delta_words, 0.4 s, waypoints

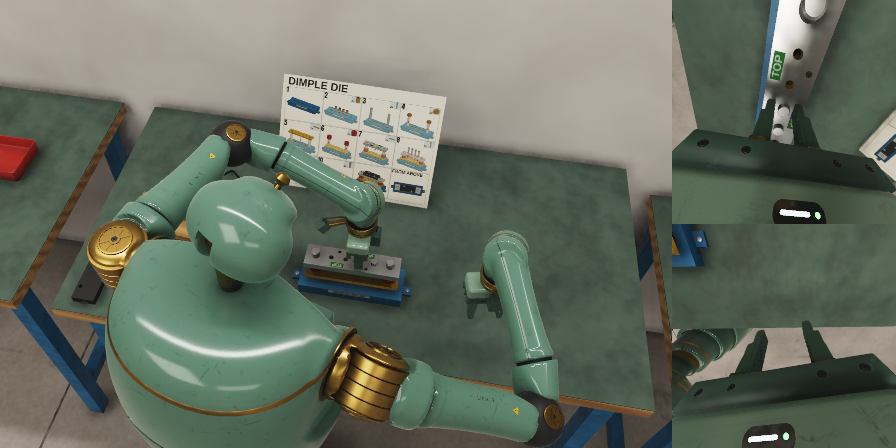R 314 1181 677, 0 100 0, 100 0 3, 49. L 58 1238 851, 0 100 0, 18 0 98, 25. Base. Camera 1352, 0 79 61, 100 0 0

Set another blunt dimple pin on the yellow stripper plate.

R right 0 L left 51 up 32 away 25 tipaway 0 open 5 B500500500
